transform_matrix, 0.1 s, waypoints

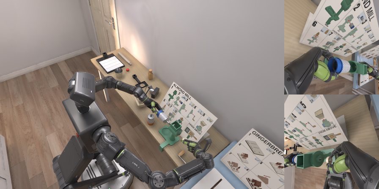R 478 -407 145, -23 92 -31, 76 -3 -64, 11, tips 14 28 124, 16 64 125, 6 45 62, -10 43 55, -22 42 51. L 485 -138 145, -18 -97 -18, -76 2 65, 45, tips 15 -15 124, 24 -76 125, 6 -74 125, -10 -43 56, -22 -42 51. Base. Camera -35 -654 1166, 38 54 -75, 81 -58 0
right matrix: 0.601 0.764 -0.234 0.478 0.391 -0.025 0.920 -0.407 0.697 -0.645 -0.314 0.145; gripper: 0.011; thumb: 0.014 0.028 0.124; index: 0.016 0.064 0.125; middle: 0.006 0.045 0.062; ring: -0.010 0.043 0.055; little: -0.022 0.042 0.051
left matrix: 0.630 -0.756 -0.177 0.485 -0.249 0.019 -0.968 -0.138 0.736 0.654 -0.176 0.145; gripper: 0.045; thumb: 0.015 -0.015 0.124; index: 0.024 -0.076 0.125; middle: 0.006 -0.074 0.125; ring: -0.010 -0.043 0.056; little: -0.022 -0.042 0.051
base: 0.000 0.000 0.000

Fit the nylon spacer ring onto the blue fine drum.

right matrix: 0.601 0.764 -0.234 0.485 0.399 -0.033 0.916 -0.411 0.693 -0.644 -0.325 0.150; gripper: 0.000; thumb: 0.015 0.039 0.122; index: 0.017 0.054 0.122; middle: 0.006 0.045 0.063; ring: -0.010 0.043 0.056
left matrix: 0.628 -0.755 -0.189 0.486 -0.267 0.019 -0.963 -0.164 0.731 0.656 -0.190 0.147; gripper: 0.031; thumb: 0.019 -0.049 0.115; index: 0.021 -0.057 0.121; middle: 0.005 -0.059 0.121; ring: -0.010 -0.042 0.056; little: -0.021 -0.041 0.051
base: 0.000 -0.001 0.000
